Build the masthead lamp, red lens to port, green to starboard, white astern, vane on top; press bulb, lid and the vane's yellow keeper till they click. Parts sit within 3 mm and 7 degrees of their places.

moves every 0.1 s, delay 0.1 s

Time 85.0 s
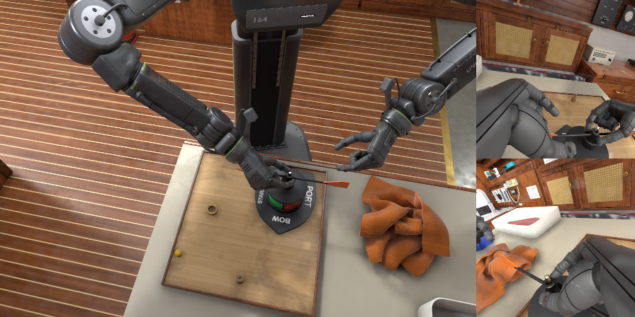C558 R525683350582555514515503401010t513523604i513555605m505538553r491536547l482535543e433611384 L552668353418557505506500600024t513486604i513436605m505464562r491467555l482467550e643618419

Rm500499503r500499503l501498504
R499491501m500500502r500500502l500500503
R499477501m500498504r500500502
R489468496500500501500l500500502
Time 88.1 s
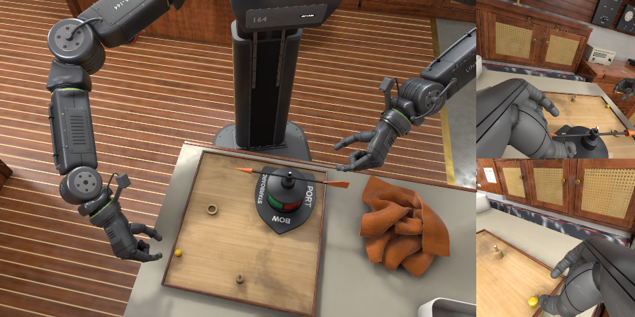C558 R454693313565575508512500401014t512521604i513558605m506537562r492534556l482533550e414635402 L551668353418557505506500600024t513486604i513436605m505464562r491467555l482467550e643618419

R507507502e503508499
R514515503e505514499
R519522504e507518498
R520524504499501501500
R517524504
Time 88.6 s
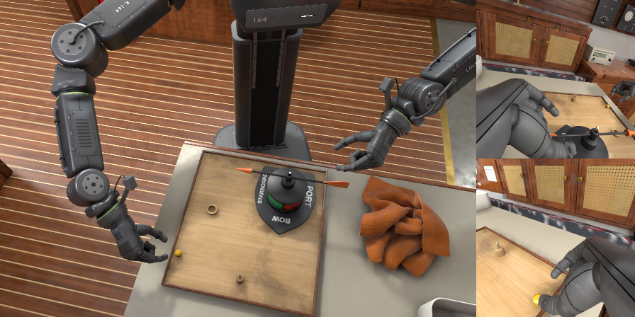C558 R457697314565575508512500401014t512521604i513558605m506537562r492534556l482533550e415638402 L551668353418557505506500600024t513486604i513436605m505464562r491467555l482467550e643618419

R513522503t500503500i499498500
R508519502t500505500i499496500
R504514501500500500500i500496500
R501509501t500504500i500495500
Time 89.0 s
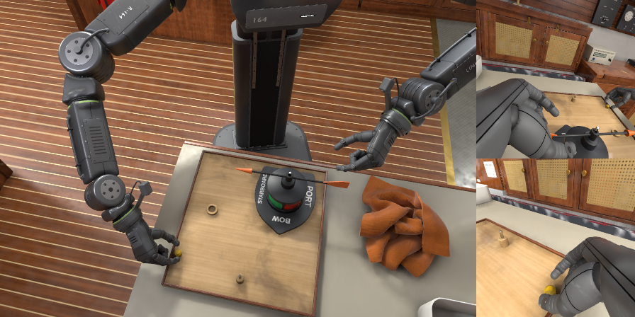C558 R462705314565576507511500401012t513523604i512557605m506537562r492534556l482533550e417643401 L551668353418557505506500600024t513486604i513436605m505464562r491467555l482467550e643618419

Rt500504500i501495500
Rt500504500
Rt500504500i501495500
Rt500502499i500497499
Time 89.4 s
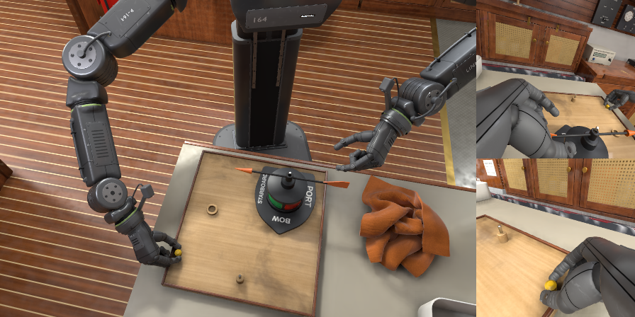C558 R462707314565576507511500401005t513527605i513552605m506537562r492534556l482533550e418644401 L551668353418557505506500600024t513486604i513436605m505464562r491467555l482467550e643618419

Rt500506498i501493498m500500499r500500499l500500499 L500500501
R501500501t500511496i501489496m500500497r500500497l500500498
Rt500513496
Rt500513496i502490496m500500497l501500498
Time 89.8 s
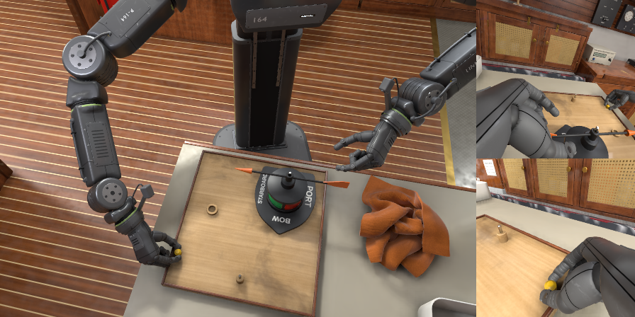C558 R462707314565576507511500401004t514527604i513550605m506537561r492534555l482533549e418644401 L551668353418557505506500600024t513486604i513436605m505464562r491467555l482467550e643618419

Rt500509498i501493498m500500497r500500498l501500498
Rt500509497i501492497r500500498
Rt500506499i501496499m500500497r500500498l500500498
Rt500507498i501494498r500500498l500500498
